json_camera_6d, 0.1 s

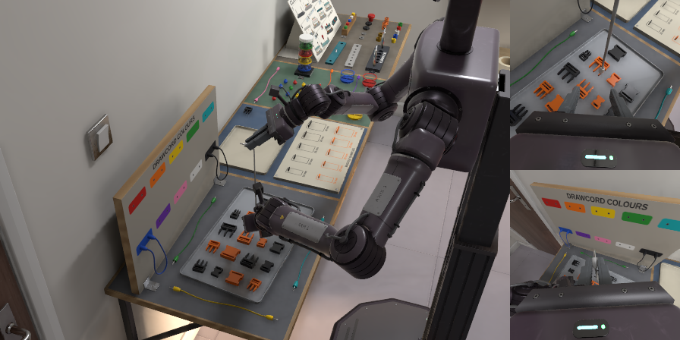R -11 -73 1612, -79 52 33, -8 -62 78, 10. L 8 158 1725, -17 19 97, 97 -16 20, 56. Base. Camera 1276, 0 -78 -63
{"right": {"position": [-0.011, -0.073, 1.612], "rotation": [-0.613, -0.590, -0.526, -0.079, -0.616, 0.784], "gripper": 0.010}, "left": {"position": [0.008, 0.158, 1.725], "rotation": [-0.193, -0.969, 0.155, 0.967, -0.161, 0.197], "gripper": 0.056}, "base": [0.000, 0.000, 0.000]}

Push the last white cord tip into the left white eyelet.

{"right": {"position": [-0.011, -0.074, 1.613], "rotation": [-0.612, -0.590, -0.526, -0.079, -0.616, 0.784], "gripper": 0.000}, "left": {"position": [0.009, 0.157, 1.726], "rotation": [-0.193, -0.969, 0.155, 0.967, -0.161, 0.197], "gripper": 0.056}, "base": [0.000, 0.000, 0.000]}
